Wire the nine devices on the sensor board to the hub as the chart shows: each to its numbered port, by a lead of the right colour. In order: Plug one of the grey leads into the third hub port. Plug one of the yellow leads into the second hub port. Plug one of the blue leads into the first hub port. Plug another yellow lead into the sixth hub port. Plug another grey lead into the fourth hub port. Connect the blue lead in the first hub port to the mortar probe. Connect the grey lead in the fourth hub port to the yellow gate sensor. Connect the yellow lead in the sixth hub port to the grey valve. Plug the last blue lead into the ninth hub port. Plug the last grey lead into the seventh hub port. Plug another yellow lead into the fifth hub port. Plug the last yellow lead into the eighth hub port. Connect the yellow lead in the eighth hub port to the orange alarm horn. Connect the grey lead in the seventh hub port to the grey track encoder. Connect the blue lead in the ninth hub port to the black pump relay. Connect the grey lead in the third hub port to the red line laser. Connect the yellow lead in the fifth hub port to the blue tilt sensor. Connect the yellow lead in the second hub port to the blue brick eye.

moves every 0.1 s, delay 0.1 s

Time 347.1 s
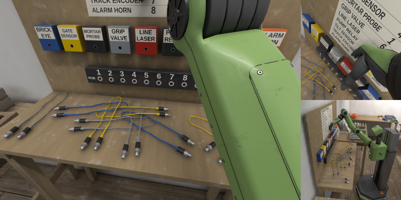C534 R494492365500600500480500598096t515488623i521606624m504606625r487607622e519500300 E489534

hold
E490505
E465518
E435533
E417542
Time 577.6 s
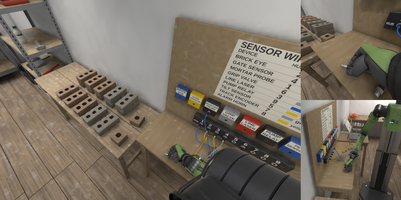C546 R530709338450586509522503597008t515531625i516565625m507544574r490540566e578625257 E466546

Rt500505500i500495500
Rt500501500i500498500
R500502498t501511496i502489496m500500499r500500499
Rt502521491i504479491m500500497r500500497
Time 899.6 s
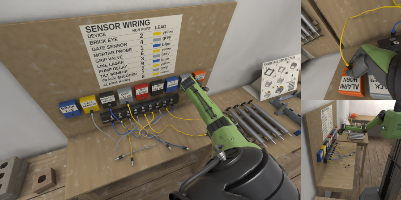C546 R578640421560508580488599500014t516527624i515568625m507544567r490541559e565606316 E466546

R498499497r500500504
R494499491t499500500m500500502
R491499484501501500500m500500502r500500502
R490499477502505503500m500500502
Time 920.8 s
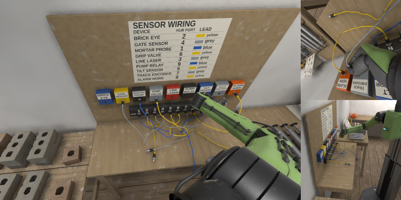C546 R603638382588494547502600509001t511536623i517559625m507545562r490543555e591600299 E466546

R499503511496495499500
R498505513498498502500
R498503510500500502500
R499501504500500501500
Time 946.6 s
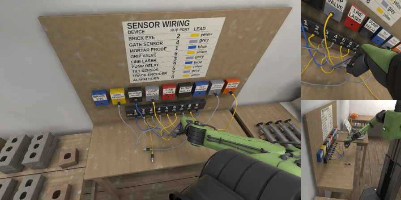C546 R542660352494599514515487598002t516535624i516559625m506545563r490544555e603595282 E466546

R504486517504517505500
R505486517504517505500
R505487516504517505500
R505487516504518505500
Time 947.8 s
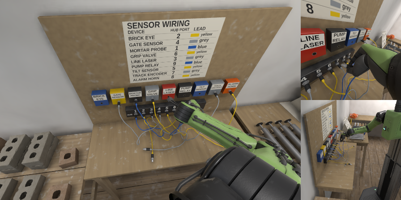C546 R548644372490592538582487555002t515535624i516559625m506545563r490544555e590606292 E466546

R505489511504517506500
R505490510504517506500
R505490508504516506500
R505491506503516505500
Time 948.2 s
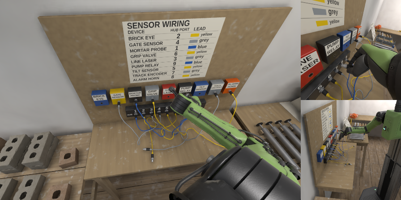C546 R550639377491589545595493532002t514535624i516559625m506545563r490544555e584609296 E466546

R505492506503516505500
R503495507502514505500
R501498509502511504500
R500502512501506503500
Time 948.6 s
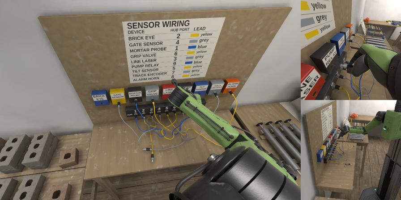C546 R552637381495586550600501508002t514535624i516559625m506545563r490544555e577611301 E466546

R499504514500502502500
R499504509500500501500t506534484
hold
R500500500
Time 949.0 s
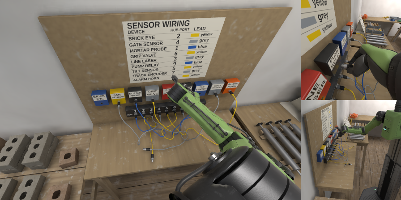C546 R551638385493586550600504507002t514535624i516559625m506545563r490544555e574612303 E466546

hold
hold
hold
hold
R500501503500500500500
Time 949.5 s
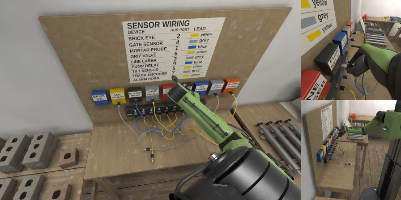C546 R551638385493586550600504507002t514535624i516559625m506545563r490544555e574612303 E466546

R500502506500500501500
R499501507
R499500507
R499499506501500501500
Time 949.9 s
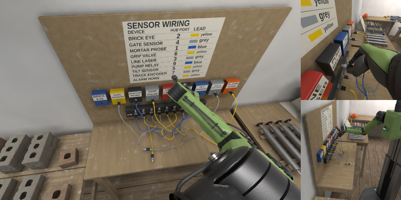C546 R551639387492586550600505507002t514535624i516559625m506545563r490544555e573612304 E466546

R499500505
R499500505500500501500
R498499505t507534484
R498499504
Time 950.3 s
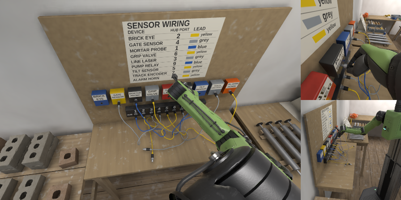C546 R551639390491586550600506507002t514535624i516559625m506545563r490544555e571612306 E466546

hold
hold
hold
hold
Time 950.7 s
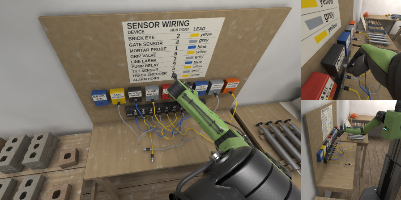C546 R550639391491586550600506507002t515535624i516559625m506545563r490544555e571612306 E466546

R498500505t507535483i507465480
R498500508500500501500
R497499509
R496499511500499501500
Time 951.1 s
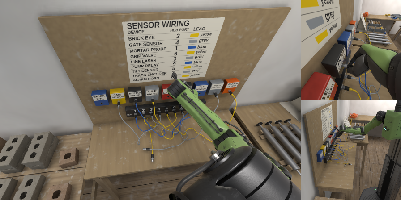C545 R550639392491586550600507507002t514535624i516559625m506545563r490544555e570612307 E466546

R496500512501499501500
R496500512501499501500
Rt506535482
hold
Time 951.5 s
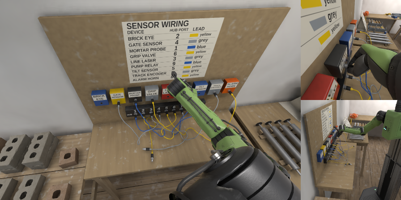C545 R549639394490586549599508507001t513536624i516560625m506545563r490544555e568612309 E466546

R498500505
R499500501
R501500499501500499500
R501500498
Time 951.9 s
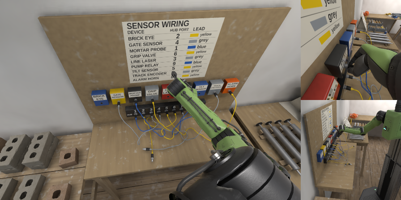C545 R550639393490586550599508507001t512537623i516560626m506545563r490544555e569612308 E466546

R500500498
hold
hold
Rt503518493i503480492
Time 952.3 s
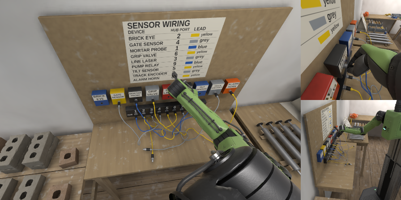C546 R550639392491586550600507507001t513536624i516560625m506545563r490544555e570612306 E466546

Rt499500500i500500501
Rt500499500i500501500
Rt500498500i500503500
Rt500497499i500503499
Rt501492500i500507499m500500502r500499502
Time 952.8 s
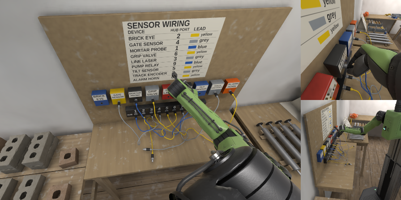C546 R550639392491586550600507507005t513534624i516562626m506545563r490544555e570612306 E466546

Rt501492500i499505499m500497504r500499505
Rt501495501i499503500m500499507r500499505
Rm500500506r500499505
Rt501500500m500501505r500499505
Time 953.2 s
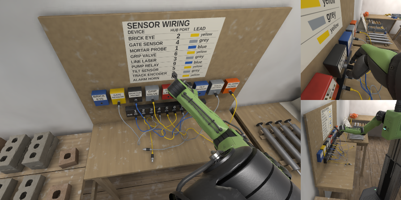C546 R550639392491586550600507507014t514526624i515568625m506542567r490542560e570612306 E466546

R500495497500500499500t501500500m500501504r500499504
R501487490500501498500m500500502r500499503
R501481484501499496500m500500502r500499502
R499479479502493494500
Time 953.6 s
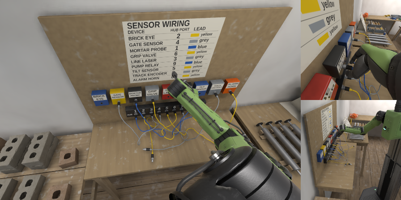C546 R551635389493586551600505506015t515526624i515569625m507543573r490541565e573611306 E466546

R495483475501488493500
R489492473500485493500
R484502473499483496500
R480510474498483498500
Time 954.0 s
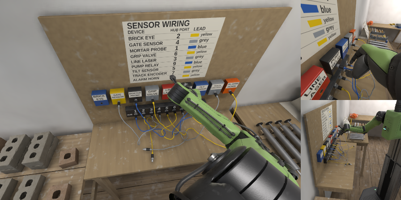C546 R548629380493586551598496522015t515526624i515568625m507543574r490540566e580609302 E466546

R477516474497483500500
R476520475496482501500
R476522476496482502500
R475524476496483503500
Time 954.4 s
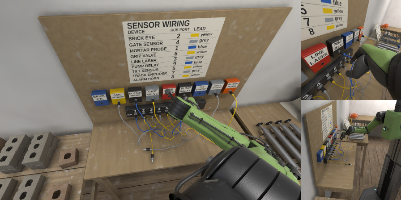C546 R539636368481588544588496546015t515526624i515568625m507543574r490540566e585610293 E466546

R475526476496483504500
R475527477496483504500
R475527476497483504500
R476528476497483505500
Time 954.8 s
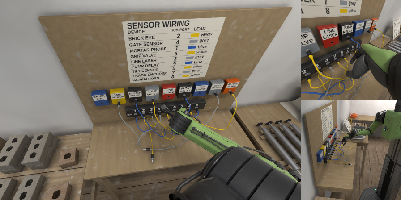C546 R529646358467589532574503568015t515526624i515568625m507543574r490540566e586614282 E466546

R476529476498482505500
R476531476498482505500
R476534476499483504500
R477537477501483504500
